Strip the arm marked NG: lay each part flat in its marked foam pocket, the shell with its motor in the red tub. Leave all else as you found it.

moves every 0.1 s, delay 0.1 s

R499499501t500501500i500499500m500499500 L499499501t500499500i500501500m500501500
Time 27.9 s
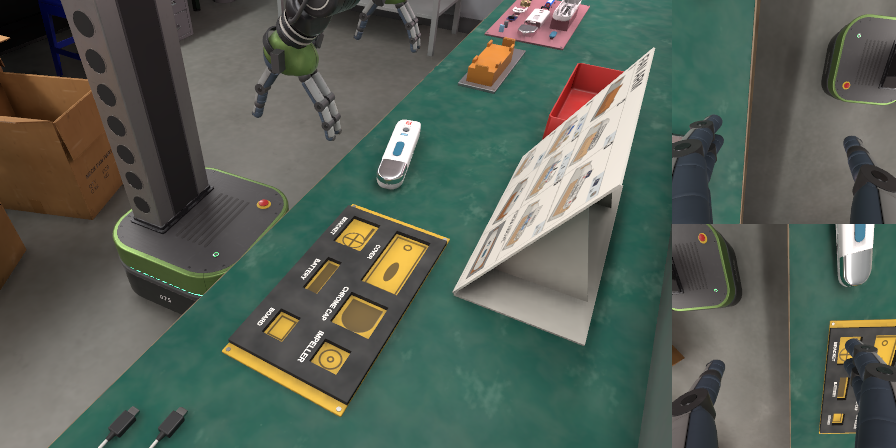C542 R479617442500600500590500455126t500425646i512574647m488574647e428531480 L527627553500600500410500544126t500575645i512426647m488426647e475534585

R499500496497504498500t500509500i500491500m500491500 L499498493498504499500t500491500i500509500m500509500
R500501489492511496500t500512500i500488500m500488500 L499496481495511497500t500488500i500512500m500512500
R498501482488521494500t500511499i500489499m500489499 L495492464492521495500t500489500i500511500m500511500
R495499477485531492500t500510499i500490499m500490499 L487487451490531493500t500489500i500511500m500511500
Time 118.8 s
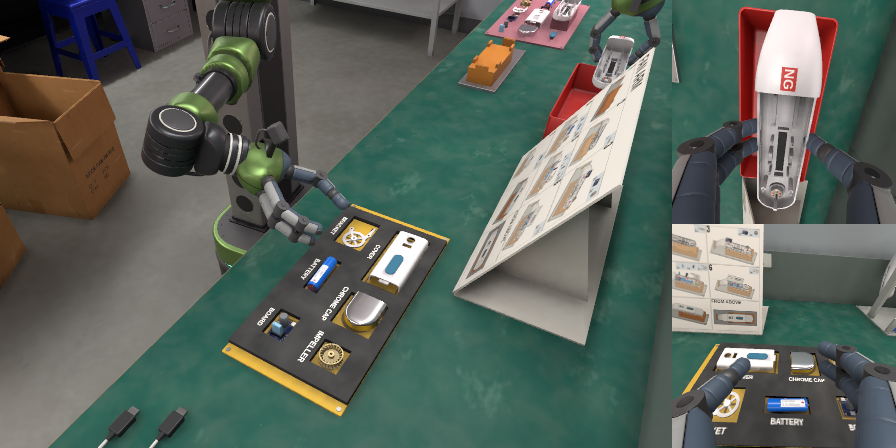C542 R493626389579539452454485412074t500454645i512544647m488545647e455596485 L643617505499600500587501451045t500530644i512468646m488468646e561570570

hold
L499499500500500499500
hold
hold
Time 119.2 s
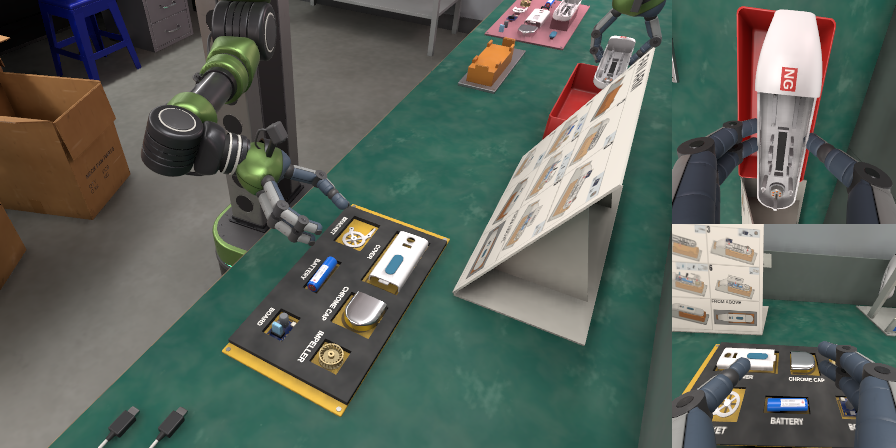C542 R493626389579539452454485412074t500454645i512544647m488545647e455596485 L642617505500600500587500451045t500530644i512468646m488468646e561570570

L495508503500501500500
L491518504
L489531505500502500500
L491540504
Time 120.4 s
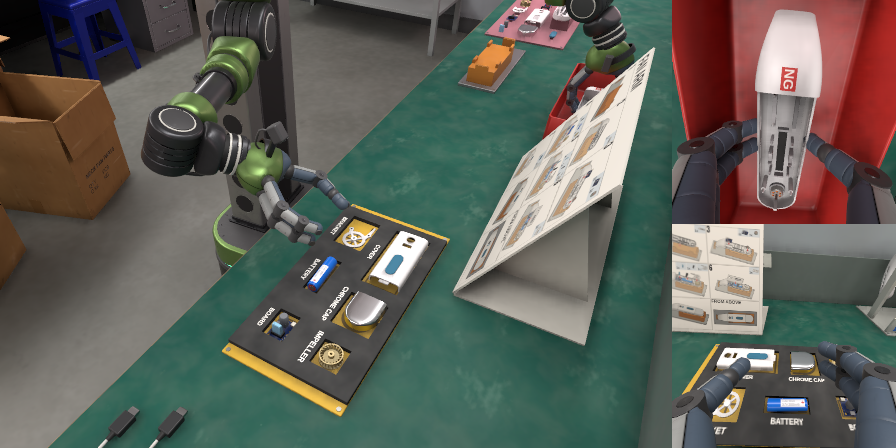C542 R493626389579539452454485412074t500454645i512544647m488545647e455596485 L639648506500600500586500449045t500530644i512468646m488468646e560571570

Lt500468488
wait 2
Lt500483495i500516496m500516496
L500499501t500499500i500500501m500500501
L500498501t500501500i500498500m500498500
L500496501t500502500i500497500m500497500
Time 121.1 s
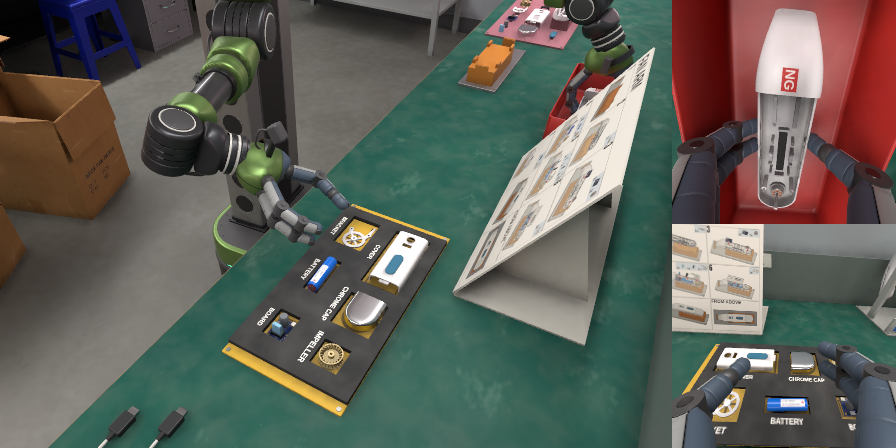C542 R493626389579539452454485412074t500454645i512544647m488545647e455596485 L639648506500600500586500449048t500532644i512466647m488466647e560570570

L499485501t500503500i500497500m500497500
L499472501i500498500m500498500
L499455501t500502500i500499500
L499444501t500503501
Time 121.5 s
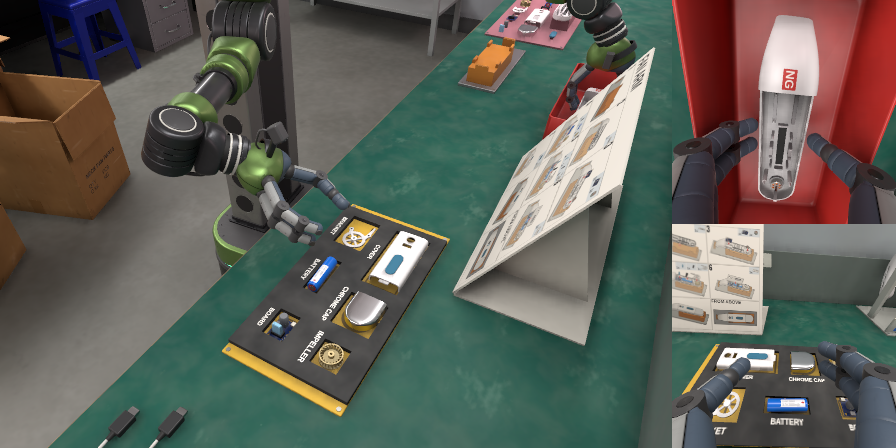C542 R493626389579539452454485412074t500454645i512544647m488545647e455596485 L639643506500600500586500449054t500534644i512463647m488463647e559573571

L499439501t500503501
L500439501
L500448501
L500459502t500501500
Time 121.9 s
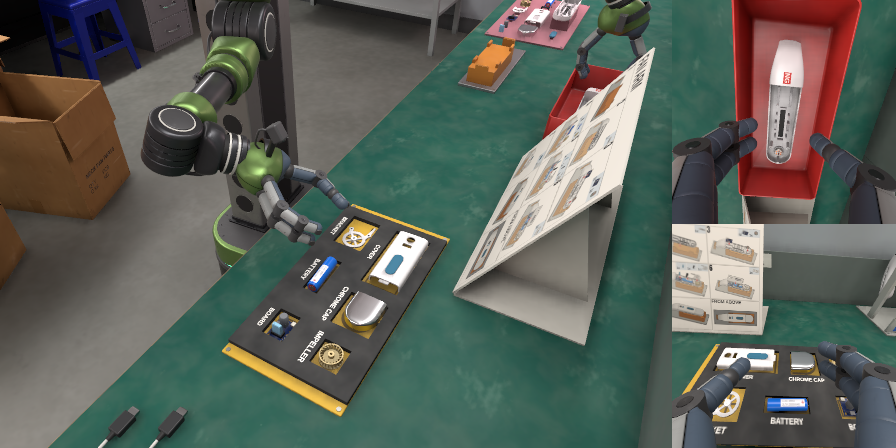C542 R493626389579539452454485412074t500454645i512544647m488545647e455596485 L639622506501600500586499449057t500537645i512463647m488463647e558573571

L499475502
hold
hold
hold
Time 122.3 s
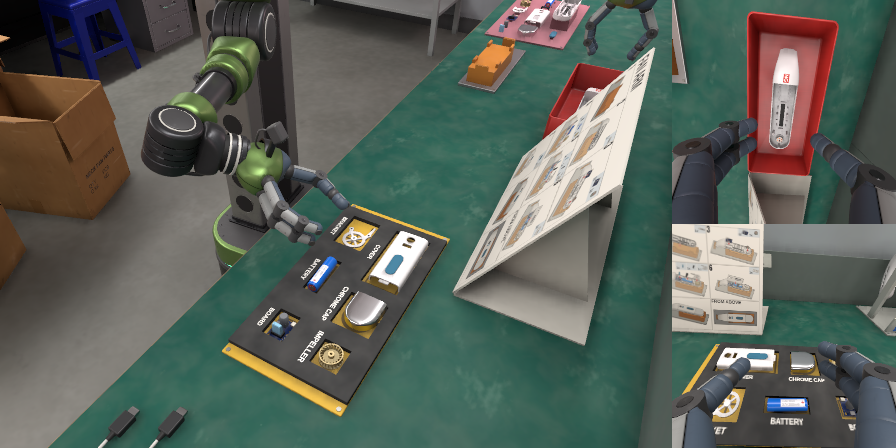C542 R493626389579539452454485412074t500454645i512544647m488545647e455596485 L639614506500600500586500449057t500538645i512463647m488463647e559572571

hold
hold
hold
hold
